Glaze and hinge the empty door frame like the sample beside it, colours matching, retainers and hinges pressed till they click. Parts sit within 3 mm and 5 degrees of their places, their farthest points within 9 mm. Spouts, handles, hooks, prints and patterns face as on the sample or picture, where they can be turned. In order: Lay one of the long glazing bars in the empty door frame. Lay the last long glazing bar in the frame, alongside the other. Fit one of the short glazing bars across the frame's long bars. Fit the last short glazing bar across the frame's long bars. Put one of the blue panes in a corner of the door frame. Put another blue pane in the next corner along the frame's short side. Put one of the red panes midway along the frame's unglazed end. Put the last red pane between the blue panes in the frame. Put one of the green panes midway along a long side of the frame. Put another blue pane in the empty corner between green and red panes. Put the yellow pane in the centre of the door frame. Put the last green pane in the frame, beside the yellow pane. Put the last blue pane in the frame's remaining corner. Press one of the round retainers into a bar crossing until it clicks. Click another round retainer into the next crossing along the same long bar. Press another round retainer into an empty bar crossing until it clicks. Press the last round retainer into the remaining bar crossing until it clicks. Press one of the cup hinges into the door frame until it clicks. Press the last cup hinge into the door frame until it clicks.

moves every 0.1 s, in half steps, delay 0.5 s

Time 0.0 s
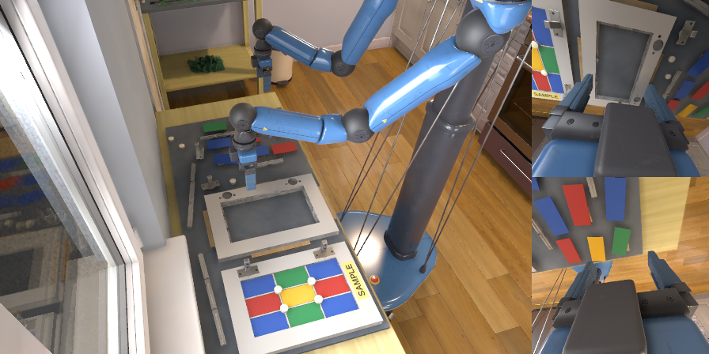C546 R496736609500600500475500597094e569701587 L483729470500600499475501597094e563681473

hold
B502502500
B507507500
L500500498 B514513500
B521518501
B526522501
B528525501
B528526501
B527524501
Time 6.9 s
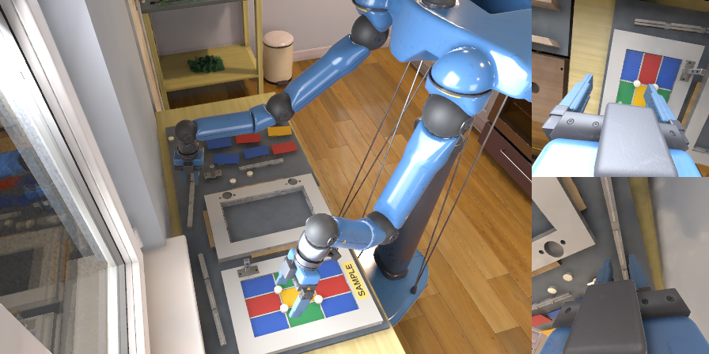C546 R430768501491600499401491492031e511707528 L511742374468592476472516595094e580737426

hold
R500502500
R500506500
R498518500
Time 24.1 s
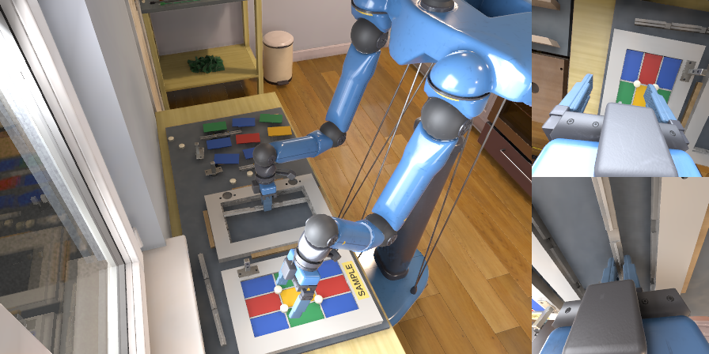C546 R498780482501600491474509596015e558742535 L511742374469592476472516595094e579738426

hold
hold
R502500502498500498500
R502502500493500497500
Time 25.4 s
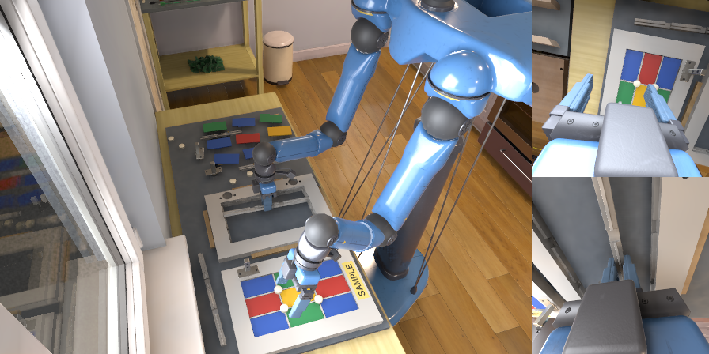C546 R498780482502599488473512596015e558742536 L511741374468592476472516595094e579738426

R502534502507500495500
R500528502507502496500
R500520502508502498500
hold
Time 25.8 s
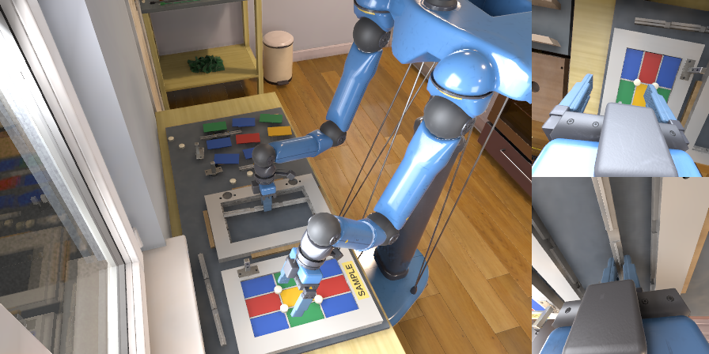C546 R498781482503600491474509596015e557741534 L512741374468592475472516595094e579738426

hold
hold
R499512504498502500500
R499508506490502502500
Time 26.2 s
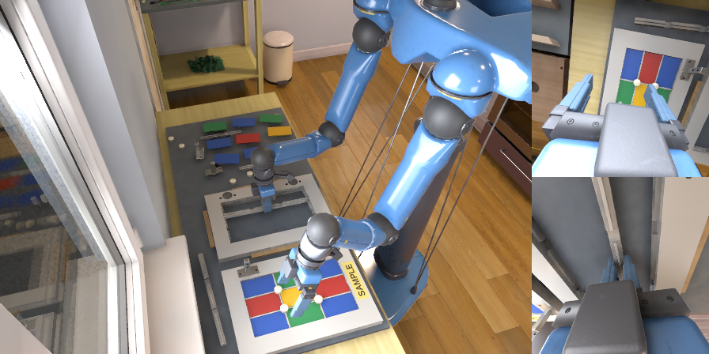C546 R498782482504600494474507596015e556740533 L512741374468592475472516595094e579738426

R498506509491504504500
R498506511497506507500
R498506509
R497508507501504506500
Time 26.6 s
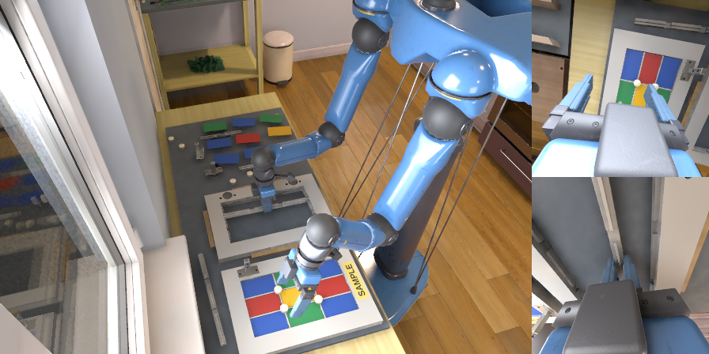C546 R498782482504600495474505596015e556740533 L512741374468592476472516595094e579738426

R497512507503504504500
R499516506506502501500
R499522504512502500500
R500530500518500500500
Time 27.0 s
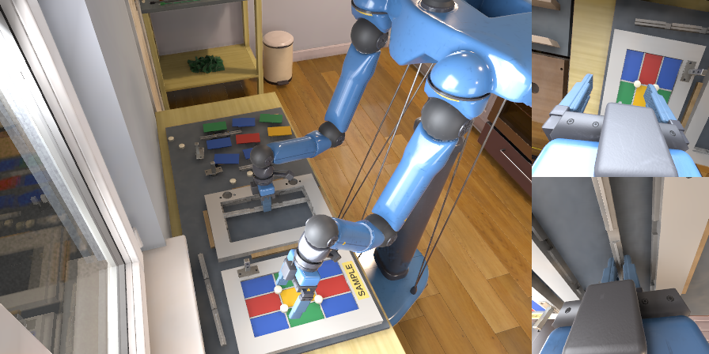C546 R497782482505599491475510596015e557741535 L511742374469592476472515595094e579738426

R502534500516498499500
R502538498510498498500
R502538498504498497500
R502534500499498496500
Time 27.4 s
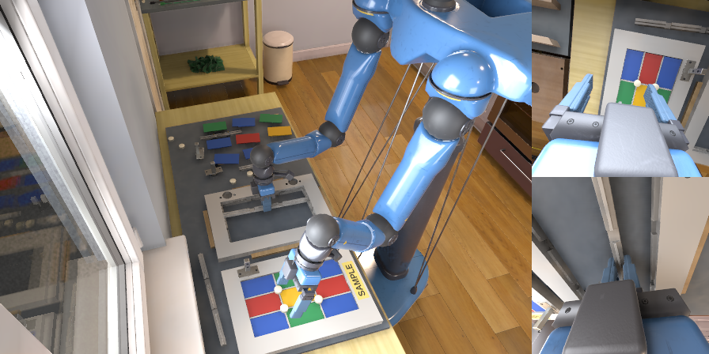C546 R497782482505600492475509596015e557741534 L512741374468592476472515595094e579738426

R502524500498498498500
R502516500
R502514500
hold
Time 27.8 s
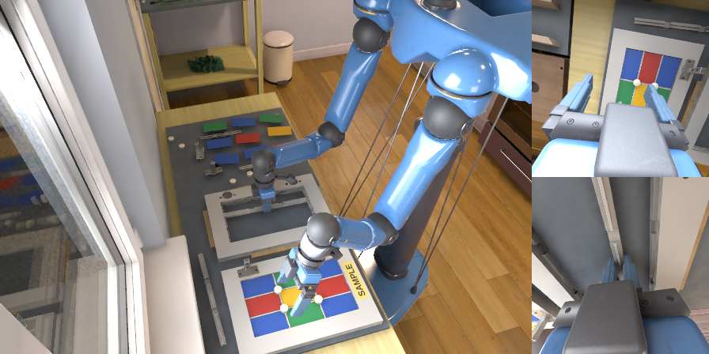C546 R497782482503600500475500597015e555740531 L512741375468592475472516595094e579738426

hold
hold
R500524500497500496500
R500534500495500495500
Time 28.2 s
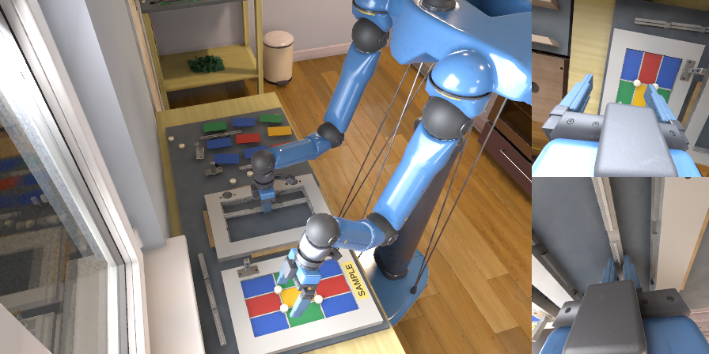C546 R497782482504600501475500597015e555740532 L511741374468592476472516595094e579738426

R500540500501500494500
R500544500507500496500
R500544500503500495500
R500538500495500497500
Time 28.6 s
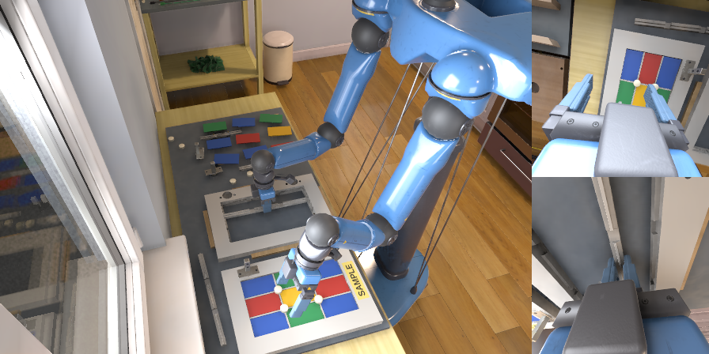C546 R497782482504600501475500597015e555740532 L511741374468592476472516595094e579738426

R500526502496502499500
R500512502496502503500
R500508500
hold
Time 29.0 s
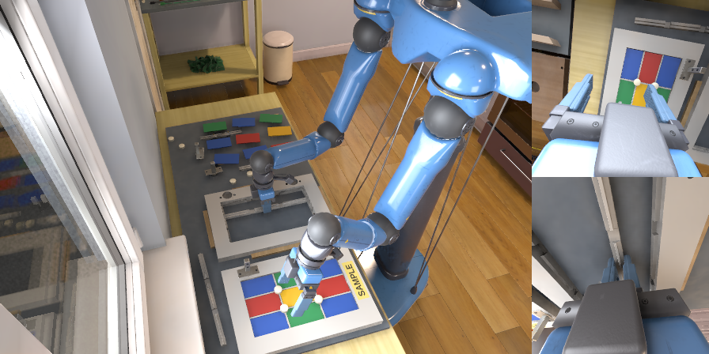C546 R497783482505600501475500597015e554739531 L512741375468592475472516595094e579738426

hold
hold
R500504500
R500502500499500504510
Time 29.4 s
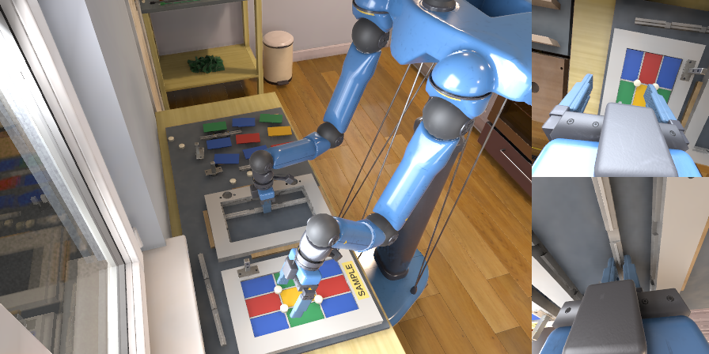C546 R497783482505600500475501597015e555740532 L511742374468592476472516595094e579738426

R500500500
hold
hold
hold
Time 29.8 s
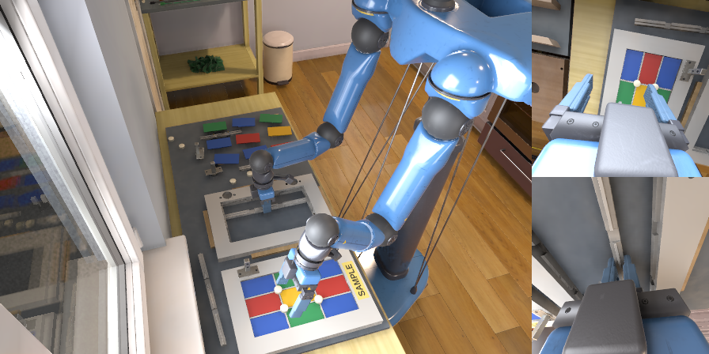C546 R497783482505600500475502597015e555740532 L511741374468592476472516595094e579738426

hold
hold
R495484507498500502500 L485508505504492501460
R489464516495500507540 L465518511509480502460
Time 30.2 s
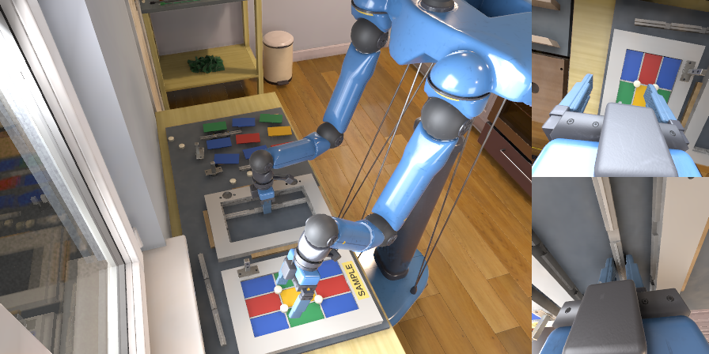C546 R497783482505600499475502597025e555740532 L511741374469592476472516595094e579738426

R474448542493502516540 L442526518517462503460
R459438569493502524540 L427532523525444505500
R450436588495500527540 L424536526529434504460
R449440594499500527540 L429534524529430502460
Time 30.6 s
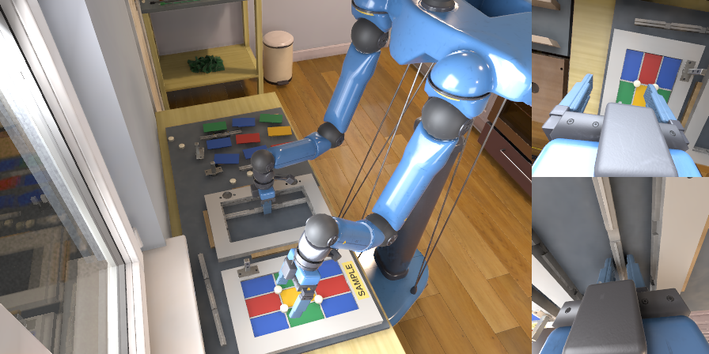C546 R497783482504600499475502597025e556740532 L511741374468592476472516595094e579738426

R448440594501500526532 L433532524527428503464
R448438594501502526500 L435530523527428501500
R448438594501502524500 L435530523526426499500
R449440594502500522500 L433532522524426497500
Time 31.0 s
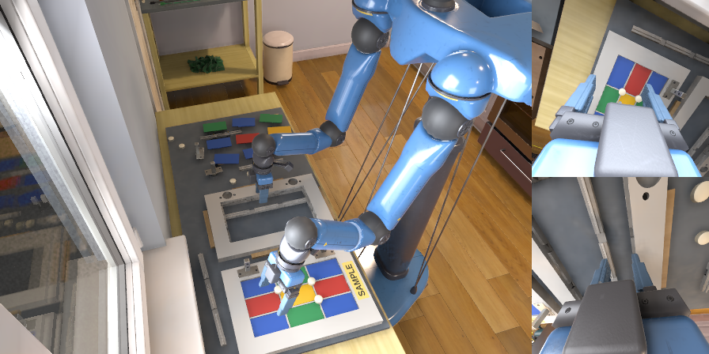C546 R492772491492600494475504597048e558742537 L500747377473594479446503584077e572735425

R449440594502500518500 L425534525520426496500
R454444587501502514500 L424534526518430496500
R464458566502502508500 L431530522514444497500
R478472543501500506500 L442524518510460498500
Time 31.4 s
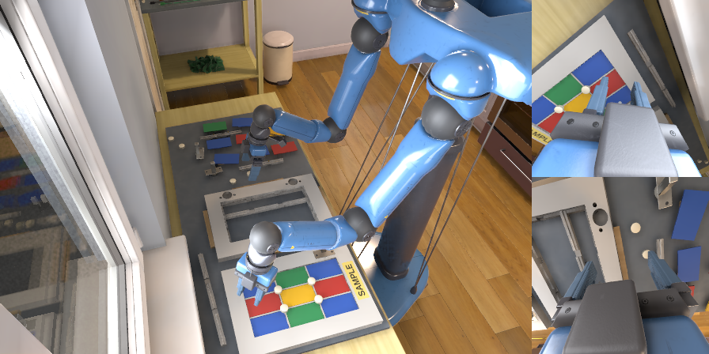C546 R481758512472596493475499597094e560743543 L484755383481597487411488543036e561729424

R490486520 L462516512506478499500
L482508504
L494502501
hold
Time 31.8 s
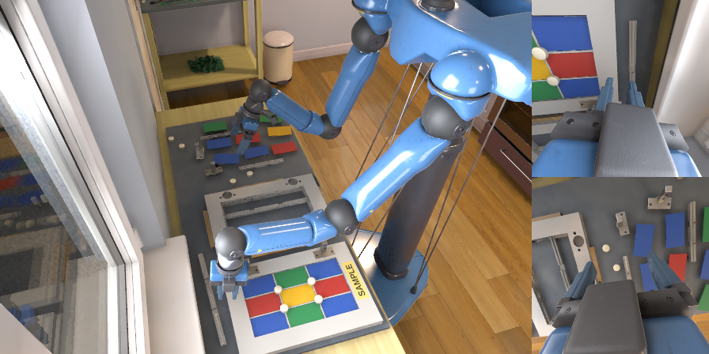C546 R470745532459591494476496597094e555742547 L468762388489599494401489488027e547717422

hold
hold
hold
R502508500e500510500 L500510500e500510500
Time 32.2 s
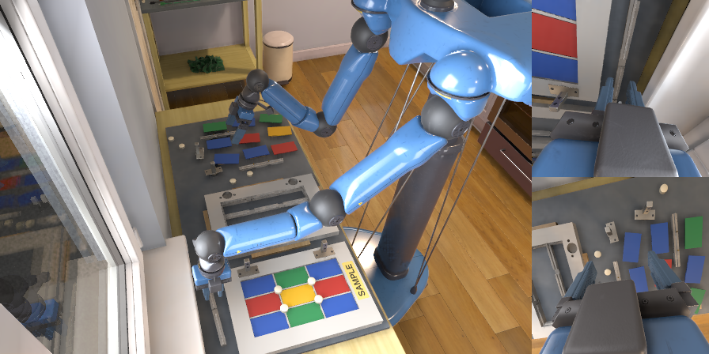C546 R467742538457590494476495597094e552741549 L460766391492600497405492469027e539707421

R502522500e500522500 L502522500e500524500
R500528500e498530500 L502526500e500530500
R498520500e498522500 L500520498e500522500
hold
hold
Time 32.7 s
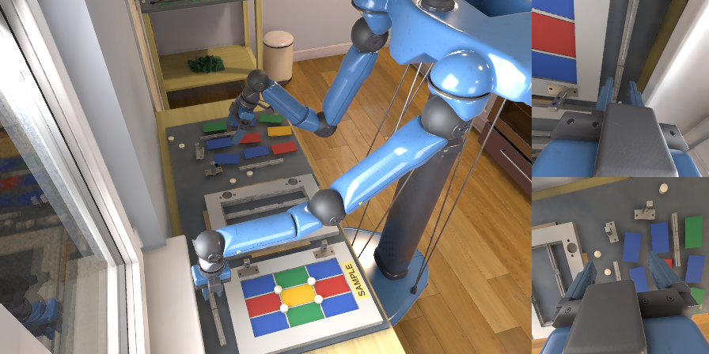C546 R467742538457590494476495597094e552741549 L459766391491600497405491469027e539708421

hold
hold
hold
L498514500500500500504
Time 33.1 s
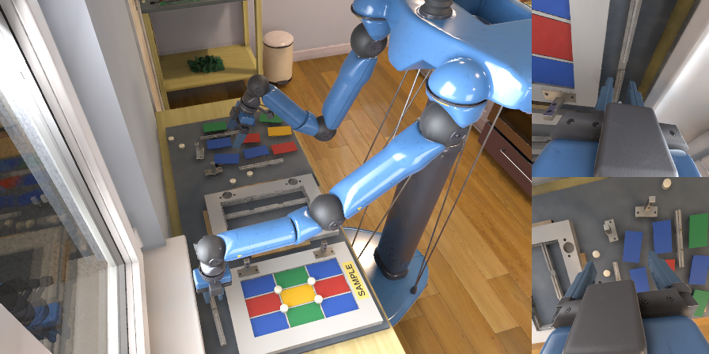C546 R467746538457590494476495597094e552746549 L459771391492600497405491469027e539713421

L496530501
L496544501
L496548499
L498538498
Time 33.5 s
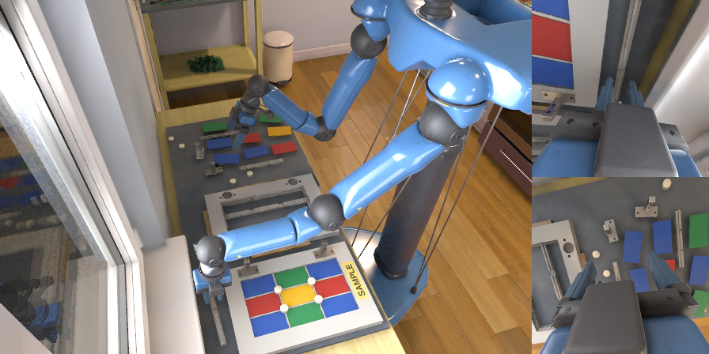C546 R467747538457590494476495597094e552746549 L459771391491600497405491469027e539713421

L500522500
L500510500
hold
hold
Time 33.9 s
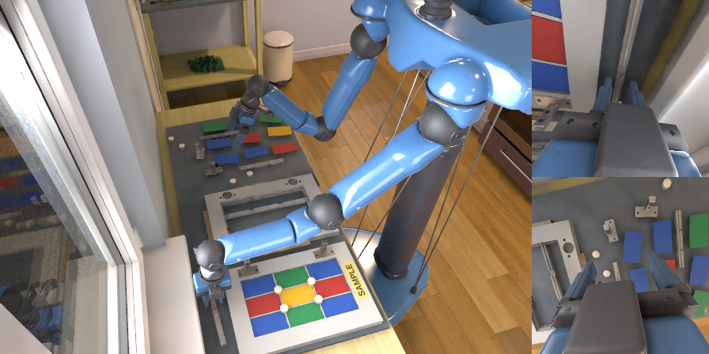C546 R467747538457590494476495597094e552746549 L459778391492600497405491469031e538711421

L500498500500500500470
hold
hold
hold
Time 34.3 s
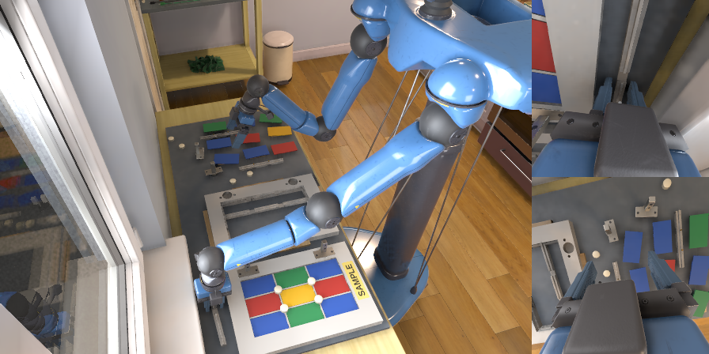C546 R467747538457590494476495597094e552746549 L458784391491600497405491469031e537709420

hold
hold
hold
hold
L500480500
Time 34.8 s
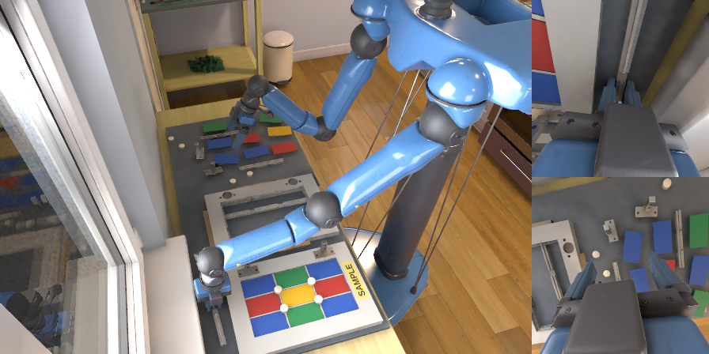C546 R467747538457590494476495597094e552746549 L458783391491600497405491469016e536709420

L501458504500504500500
L508436521500516498500
L521428543500532498500
L535448573502548498500
L548478598502558498500
L553494610502564498500
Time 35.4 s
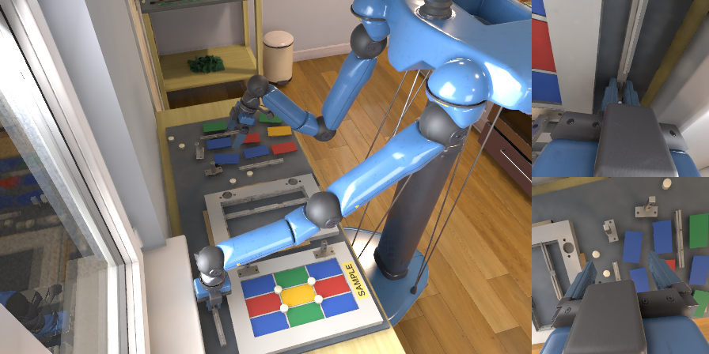C546 R467747538457590494476495597094e552746549 L458782391491600497405491469015e537709420

L553498610502570500500
L550500608501574504500
L548500607500574508500
L548500607500572512500
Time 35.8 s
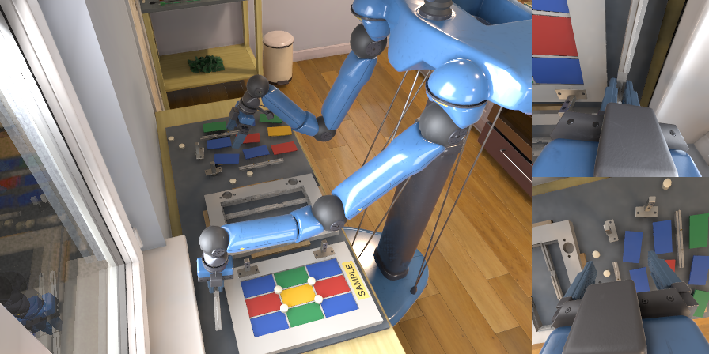C546 R467747538457590494476495597094e552746549 L462769400492600499401492491015e542719426

L548500609499572515500
L549498611498570513500
L551500612500564508500
L549514602500554502500
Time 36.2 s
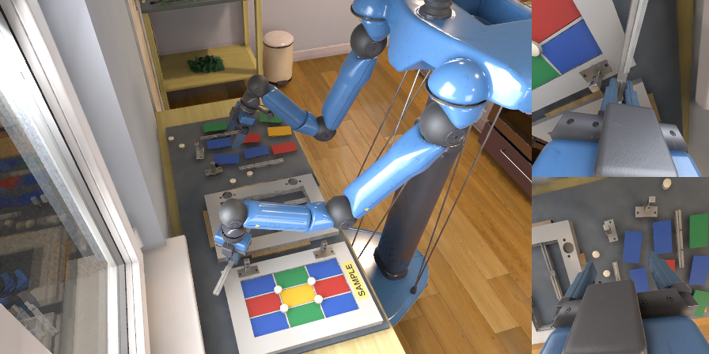C546 R467747538457590494476495597094e552746549 L472768420492600503407491535015e554732437

L542526587501542496500
L528534556500528490500
L515536522499514486500
L505524505500504490500
